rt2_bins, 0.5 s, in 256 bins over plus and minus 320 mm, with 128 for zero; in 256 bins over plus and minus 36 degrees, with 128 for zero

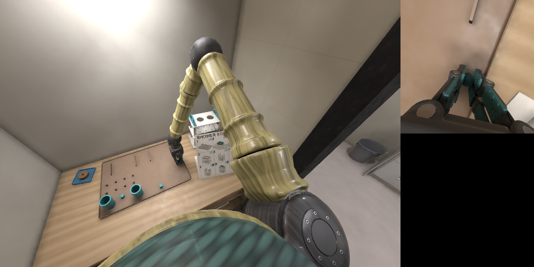R 672 -252 26, 0 0 -100, -17 -99 0, 18. Base. Head -36 43. Camera 118 -49 828, 59 -42 -68, -58 -81 0

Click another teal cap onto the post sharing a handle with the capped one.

0 128 128 141 128 128 128 255 128 128 128 128 128
